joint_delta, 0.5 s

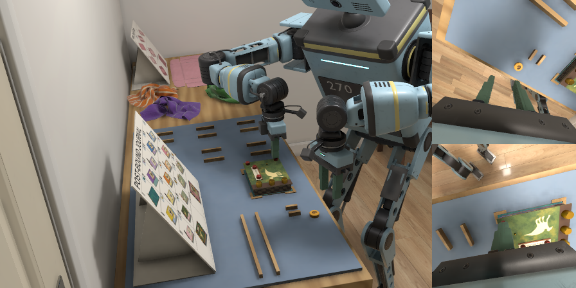R joints 114 28 -91 115 85 -89 122, 423 -76 62, 0 0 -100, 57 82 0, 0. L joints 129 40 -103 95 -83 83 36, 547 214 105, 1 0 -100, -31 -95 -1, 41. Torso joints 375. Base. Camera 1410 803 763, -58 -68 -44, -73 68 -9

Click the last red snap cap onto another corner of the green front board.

R490499493496488507497500 L499499500497500500498500 B500500500
